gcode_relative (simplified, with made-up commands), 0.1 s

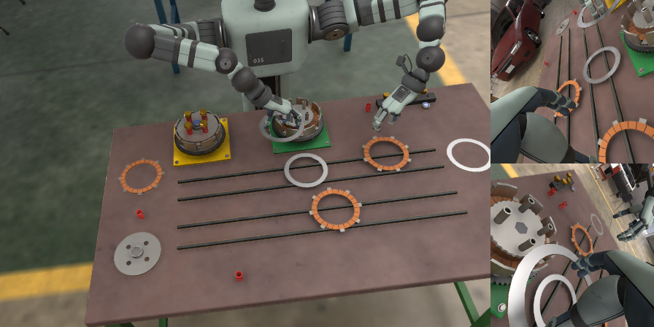R 369 2 136, 12 -1 -99, 6 100 0, 81, tips 11 -6 105, 19 88 104, 3 88 105, -8 33 55. L 430 302 159, -1 -1 -100, -50 87 0, 74, tips 13 4 105, 20 -83 105, 5 -82 105, -8 -34 55. Base. Camera 1246 -106 1052, -63 -1 -78, 9 99 -9

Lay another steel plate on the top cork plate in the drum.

T1 G91 G1 X-1.2 Y1.4 Z0.4 A0.0 B0.0 C0.0 S80.5
T2 G91 G1 X0.0 Y0.0 Z0.0 A0.0 B0.0 C0.0 S74.0
